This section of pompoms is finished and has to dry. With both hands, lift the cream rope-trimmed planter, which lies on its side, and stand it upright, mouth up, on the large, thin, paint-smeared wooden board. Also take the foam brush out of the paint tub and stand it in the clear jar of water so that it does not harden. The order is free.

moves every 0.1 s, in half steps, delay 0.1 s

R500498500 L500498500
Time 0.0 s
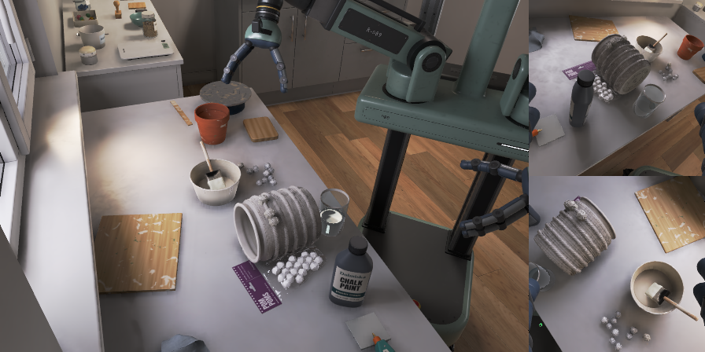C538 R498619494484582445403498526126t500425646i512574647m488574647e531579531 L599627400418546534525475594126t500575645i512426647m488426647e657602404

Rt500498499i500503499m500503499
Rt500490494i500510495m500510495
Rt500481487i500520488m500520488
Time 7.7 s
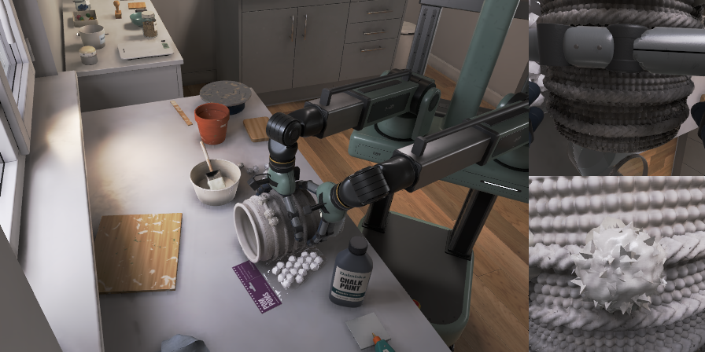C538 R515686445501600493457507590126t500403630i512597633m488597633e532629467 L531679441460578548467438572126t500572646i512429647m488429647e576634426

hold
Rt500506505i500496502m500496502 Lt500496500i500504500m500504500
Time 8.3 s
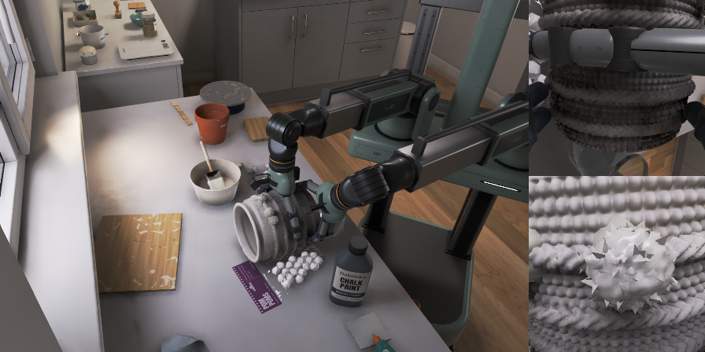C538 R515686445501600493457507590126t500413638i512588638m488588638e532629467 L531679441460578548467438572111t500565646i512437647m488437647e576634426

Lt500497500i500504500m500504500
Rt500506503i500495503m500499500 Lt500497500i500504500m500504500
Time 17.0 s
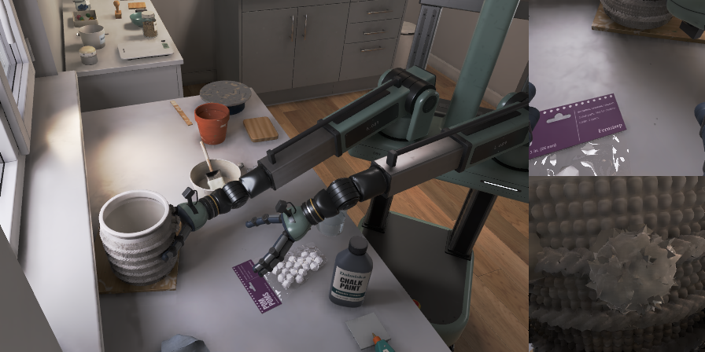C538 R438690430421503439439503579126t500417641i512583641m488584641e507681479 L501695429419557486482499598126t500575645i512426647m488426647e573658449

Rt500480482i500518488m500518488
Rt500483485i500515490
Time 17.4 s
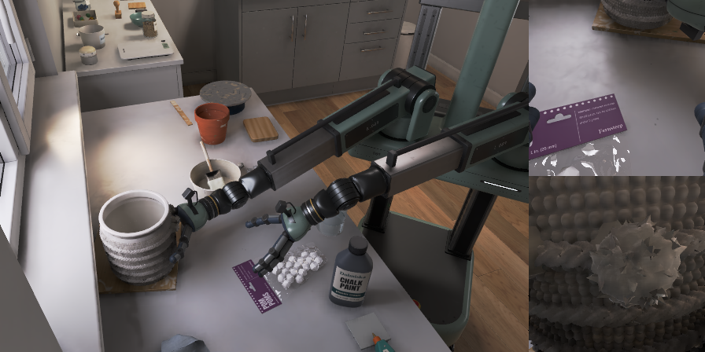C538 R438690429421503439439503579126t500400627i512599631m488599631e507682479 L501695428419557486482499598126t500575645i512426647m488426647e572658448

hold
hold
hold
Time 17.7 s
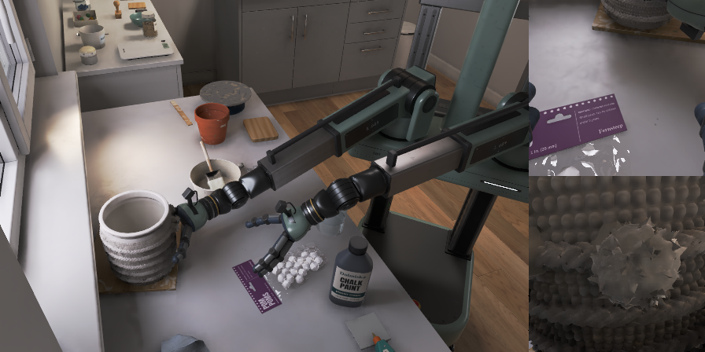C538 R438690429421503439439503579126t500398626i512600630m488602629e507682479 L501695428419557486482499598126t500575645i512426647m488426647e572658448

R517492512t500512510i500487508m500487508 L506474502
R536484526 L510450501
R558470543t500512510i500487508m500487508 L519420500
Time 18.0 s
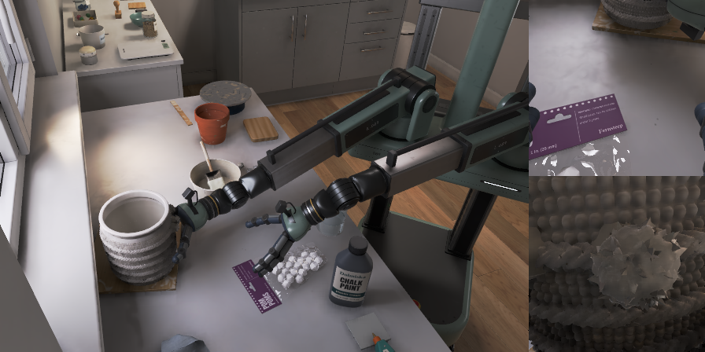C538 R439690430421503439439503579126t500403630i512595634m488596633e508681481 L501694428419557486482499598126t500575645i512426647m488426647e573655449

R571456554t500511508i500489507m500489507 L532402491
R580434565501502498500t500511508i500488508m500488508 L553394471500496500500
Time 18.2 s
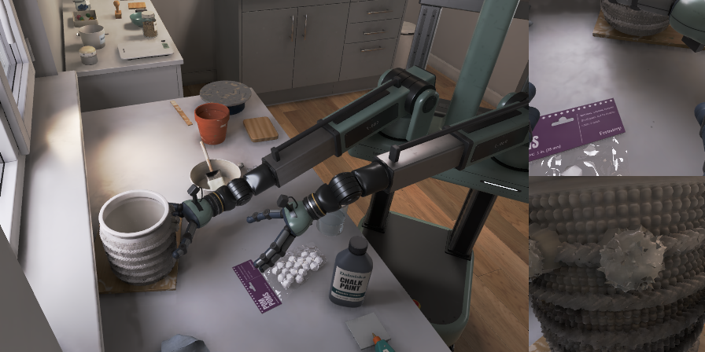C538 R443688434421503439439503579126t500410636i512587638m488589637e514678485 L502687428419557486482499598126t500575645i512426647m488426647e575650449

R579420575500506494500t500511507i500489507m500489507 L575394448501492498500
R557426585497516482500t500511506i500489505m500489506 L594406427501490498500
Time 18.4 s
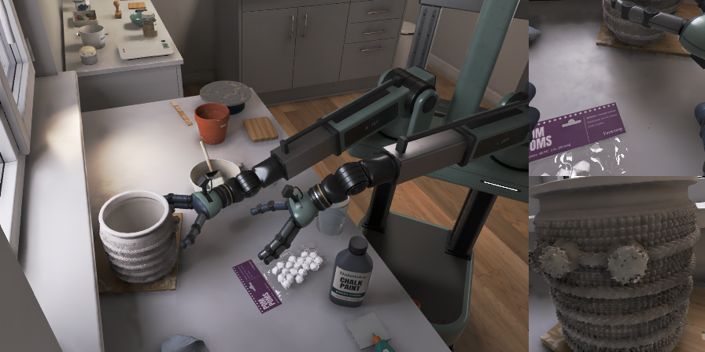C538 R448684437421503439439503579126t500415640i512582642m488584641e517676487 L505681427419557485481499598126t500575645i512426647m488426647e576646448

R530444591494528473500t500510504i500488503m500489504 L605416414501488496500
R503468595492538466500t500508502i500490501m500489502 L615426408501488496500
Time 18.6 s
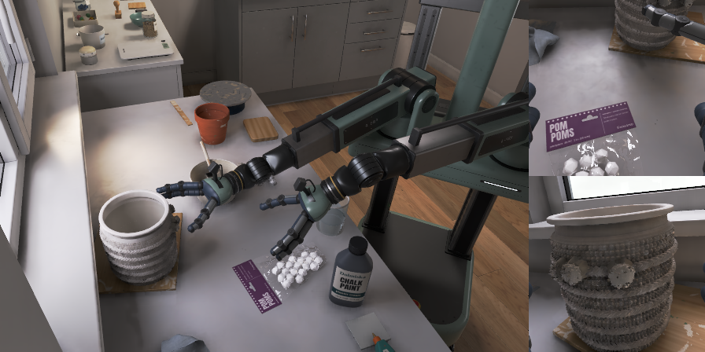C538 R453678444420505441441505581126t500422644i512576645m488577645e524669492 L512673422420558483479499598126t500575645i512426647m488426647e582639445

R493482596491542462500t500506500i500487500m500486500 L621428410501486496500
R490490598489546461500t500504500i500488500m500488500 L626430414501486496500
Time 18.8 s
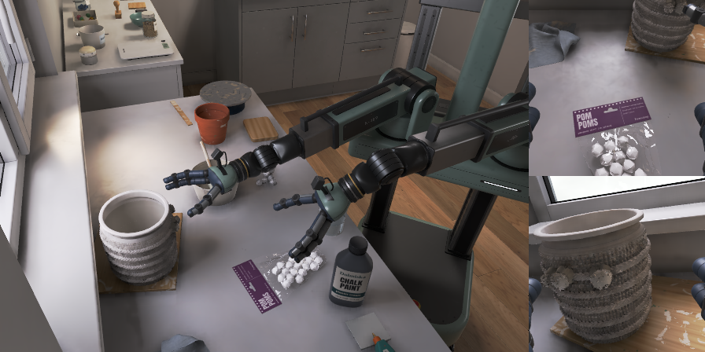C538 R454675452415512448449511585124t500428646i512568647m488570647e528664495 L521667415421559481475499597126t500575645i512426647m488426647e589634441

R495492601489548461500t500509500i500488500m500489500 L630432421501486496500
R504494606487550462500t500510500i500488500m500488500 L632434426501486496500
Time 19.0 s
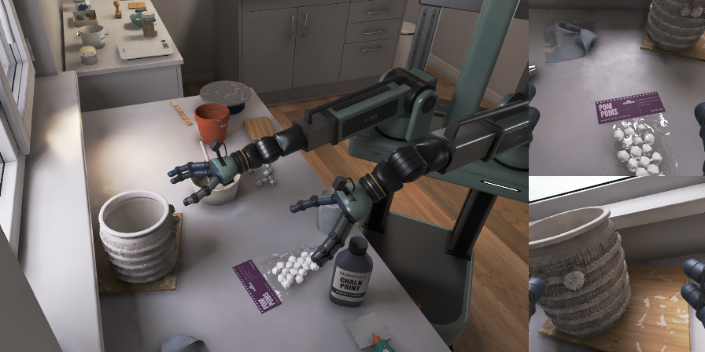C538 R453675461411522461465520591110t500432646i512558647m488560647e530657498 L533660406423560477471499596126t500575645i512426647m488426647e601627435

R512492609485552462500t500509500i500488500m500488500 L637436432501486496500
R523494608484554464500t500508500i500488500m500488500 L636438440501486496500
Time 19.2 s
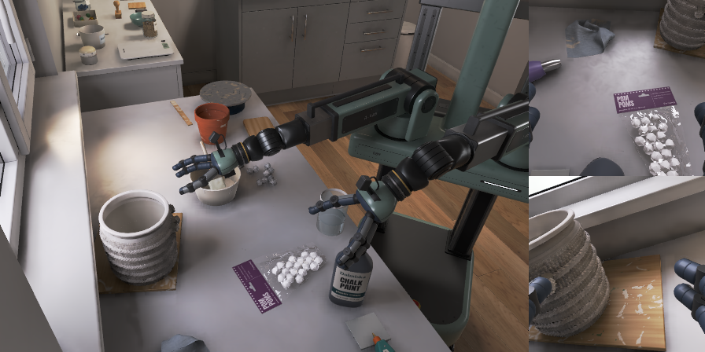C538 R453675468409529469476525594100t500438646i512553647m488555647e530655499 L541656402424560475468499595126t500575645i512426647m488426647e606624433

R531494608484556464500t500508500i500488500m500488500 L636442447501486496500
R542494607486556466500t500509499i500488500m500488500 L631446455499486496500
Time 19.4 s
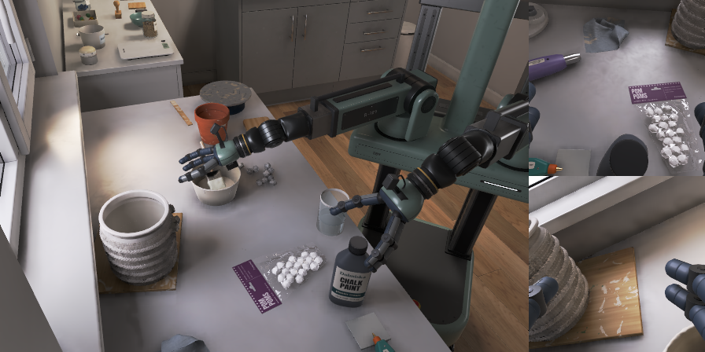C538 R454674479409539484497532595085t500443646i512544647m488546647e532649501 L555650396426561472464499593126t500575645i512426647m488426647e618618430

R549492604485556468500t500509499i500488500m500488500 L625450462499488496500
R553492597486554470500t500510500i500488500m500488500 L614456471499488496500
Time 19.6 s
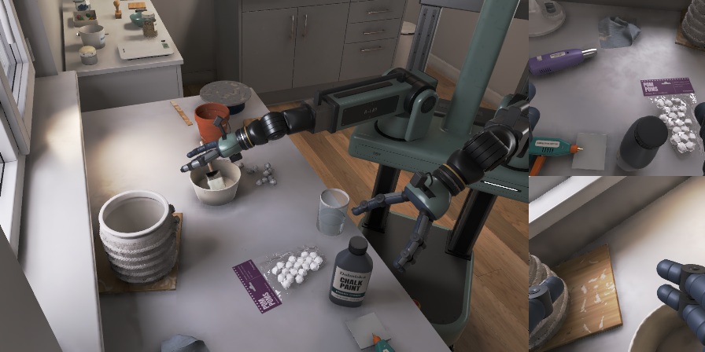C538 R457674486411545493510535593075t500448646i512539647m488540647e533647502 L563647393427562470461499592126t500575645i512426647m488426647e623616430

R556492589486552472500t500510500i500490500m500488500 L601462477501490496500
R555492578488548477500t500510500i500495500m500495500 L585470483501492498500
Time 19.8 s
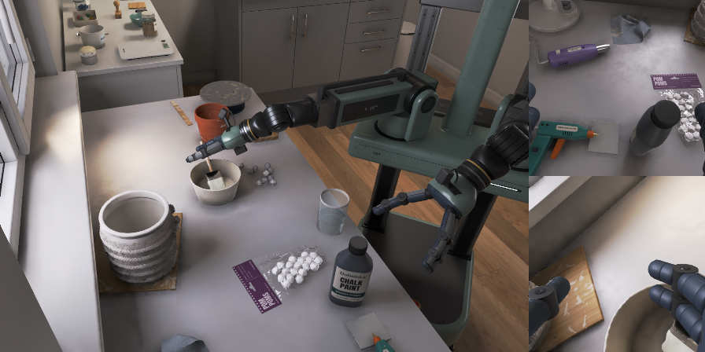C538 R462674496416554506531537588059t500455645i512530647m488532647e536641504 L574642390429563467457500590126t500575645i512426647m488426647e633612429

R556494570490544480500t500512500i500496500m500495500 L571476489501492498500
R550494560491538482500t500512500 L555480492
